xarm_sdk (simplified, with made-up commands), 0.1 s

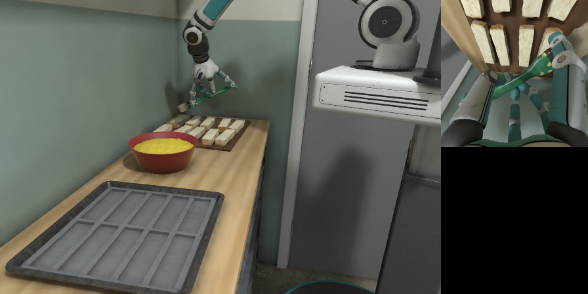R 662 -146 972, 2 -45 -89, 81 -51 28, 18, tips 0 -17 147, 89 -29 145, 9 14 146, -9 15 147, -96 -31 142. Base. Camera -24 903 1205, 49 -80 -34, -85 -52 2
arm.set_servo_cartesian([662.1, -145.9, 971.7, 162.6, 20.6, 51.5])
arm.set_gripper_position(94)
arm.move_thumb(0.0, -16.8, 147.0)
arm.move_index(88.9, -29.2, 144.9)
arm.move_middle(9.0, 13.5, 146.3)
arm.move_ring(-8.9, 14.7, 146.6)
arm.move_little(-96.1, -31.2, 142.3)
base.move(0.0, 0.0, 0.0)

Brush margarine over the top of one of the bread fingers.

arm.set_servo_cartesian([659.2, -117.6, 980.2, 160.9, 25.3, 58.3])
arm.set_gripper_position(15)
arm.move_thumb(0.0, 10.7, 128.4)
arm.move_index(89.8, -29.6, 145.0)
arm.move_middle(0.8, -8.4, 132.2)
arm.move_ring(-0.9, -8.2, 132.6)
arm.move_little(-95.8, -31.2, 142.5)
base.move(0.0, -0.1, 0.0)
